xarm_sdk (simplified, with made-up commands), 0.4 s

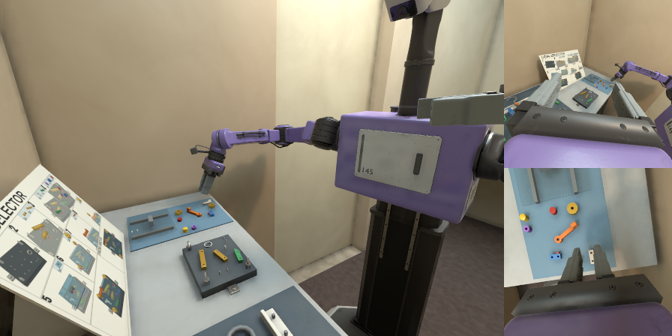R 415 -550 69, 43 -9 -90, -21 -98 0, 24. L 445 145 402, 39 -92 -9, -92 -39 -3, 94. Base. Camera 822 230 429, -61 -73 -31, -76 65 -2
right.set_servo_cartesian([415.3, -550.0, 68.7, -179.8, -25.9, -11.9])
right.set_gripper_position(218)
left.set_servo_cartesian([445.5, 144.5, 401.8, -161.7, -84.4, -85.3])
left.set_gripper_position(850)
base.move(0.0, 0.0, 0.0)

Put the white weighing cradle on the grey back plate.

right.set_servo_cartesian([415.5, -552.3, 50.5, -179.8, -25.8, -11.2])
left.set_servo_cartesian([445.9, 145.0, 401.5, -162.0, -84.4, -85.1])
